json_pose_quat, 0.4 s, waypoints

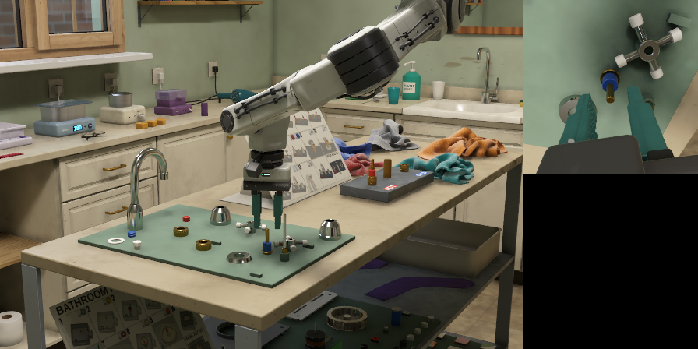R 641 144 80, 0 0 -100, -99 -15 0, 33. Base. Camera 234 1588 529, 27 -94 -23, -96 -28 0
{"arm": {"position": [0.641, 0.144, 0.080], "rotation": [0.002, 0.758, -0.652, 0.001], "gripper": 0.033}, "base": [0.000, 0.000, 0.000]}

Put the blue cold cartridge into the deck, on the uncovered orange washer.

{"arm": {"position": [0.641, 0.145, 0.032], "rotation": [0.001, 0.758, -0.652, 0.002]}}
